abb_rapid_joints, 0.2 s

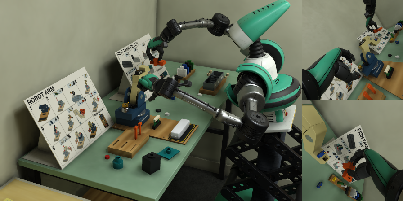R joints 133 11 -96 81 74 -95 54, 592 -7 238, 4 -39 -92, 100 7 1, 19, tips 16 31 124, 24 65 125, 7 65 125, -10 43 56, -22 42 51. L joints 127 112 -92 109 139 -57 -50, 457 410 233, 44 -37 -82, -63 53 -58, 43, tips 15 -18 124, 24 -76 125, 6 -76 125, -10 -40 66, -21 -39 60. Torso joints 144. Base. Camera -161 1858 910, 35 -84 -41, -92 -39 2
T_ROB_R: MoveAbsJ [133.3,11.0,-96.0,81.1,74.0,-94.8,54.4], vmax, fine, tool0;
T_ROB_R: g_MoveTo 19.0;
T_ROB_R: Set_thumb [15.6,30.7,124.1];
T_ROB_R: Set_index [24.0,64.8,125.3];
T_ROB_R: Set_middle [6.6,64.6,124.8];
T_ROB_R: Set_ring [-10.4,43.4,55.6];
T_ROB_R: Set_little [-22.0,42.0,50.8];
T_ROB_L: MoveAbsJ [127.2,111.7,-91.8,108.8,139.2,-57.0,-49.8], vmax, fine, tool0;
T_ROB_L: g_MoveTo 43.1;
T_ROB_L: Set_thumb [15.3,-17.7,124.3];
T_ROB_L: Set_index [24.0,-75.8,125.5];
T_ROB_L: Set_middle [6.4,-75.8,125.4];
T_ROB_L: Set_ring [-10.1,-40.0,65.9];
T_ROB_L: Set_little [-21.2,-39.3,59.6];
Set_torso [144.5];
Set_base [0.0,0.0,0.0];

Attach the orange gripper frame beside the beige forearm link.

T_ROB_R: MoveAbsJ [131.2,1.8,-96.4,73.8,73.5,-97.1,59.4], vmax, fine, tool0;
T_ROB_R: g_MoveTo 4.1;
T_ROB_R: Set_thumb [16.5,47.2,119.1];
T_ROB_R: Set_index [22.7,56.2,122.4];
T_ROB_R: Set_middle [6.2,56.8,121.9];
T_ROB_R: Set_ring [-10.2,42.9,55.8];
T_ROB_R: Set_little [-21.3,41.1,51.4];
T_ROB_L: MoveAbsJ [127.2,111.7,-91.8,108.9,139.2,-57.1,-49.7], vmax, fine, tool0;
T_ROB_L: g_MoveTo 43.4;
T_ROB_L: Set_thumb [14.9,-17.7,124.3];
T_ROB_L: Set_index [24.1,-75.0,125.5];
T_ROB_L: Set_middle [6.3,-75.0,125.4];
T_ROB_L: Set_little [-21.2,-39.3,59.0];
